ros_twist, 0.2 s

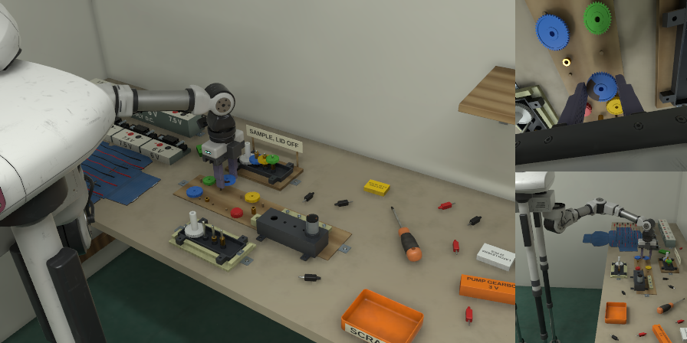R 802 45 58, -1 -1 -100, 99 -14 -1, 41. Camera -229 -677 892, 72 44 -55, 49 -87 -6

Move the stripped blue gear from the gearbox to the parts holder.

twist: {linear: {x: 0.007, y: 0.001, z: -0.087}, angular: {x: 0.00, y: 0.00, z: 0.00}}
gripper: {position: 0.039}
